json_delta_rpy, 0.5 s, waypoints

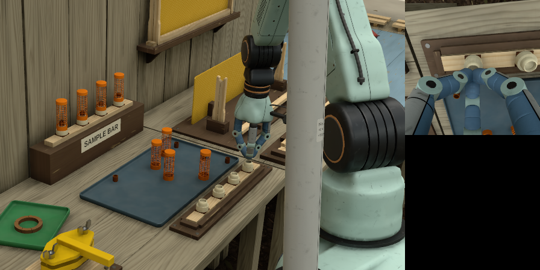R 382 -173 71, 0 0 -100, 26 97 0, 0, tips 0 -6 147, 5 4 148, -6 4 147. Base. Camera -594 898 776, 66 -62 -42, -66 -75 7

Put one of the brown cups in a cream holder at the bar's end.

{"arm": {"position": {"x": 68.9, "y": -9.1, "z": -4.1}, "rotation": {"roll": 0.2, "pitch": 0.0, "yaw": 4.3}, "grip": 0.22, "thumb": {"thumb_x": 0.0, "thumb_y": -17.5, "thumb_z": -0.4}, "index": {"index_x": 15.0, "index_y": 7.9, "index_z": -0.4}, "middle": {"middle_x": -14.1, "middle_y": 7.8, "middle_z": -0.3}}, "base": {"forward": -0.1, "left": 0.1, "turn_left": 0.0}}
